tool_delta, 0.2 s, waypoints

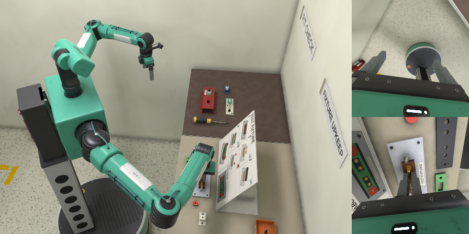R 105 1391 944, -1 100 0, -99 -1 12, 6. L -177 1209 1554, 0 100 0, 39 0 -92, 110. Base. Camera 1437, -1 71 70, 100 2 0

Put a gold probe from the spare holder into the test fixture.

R500500499500500500515 L500500500500500500500 B500500500
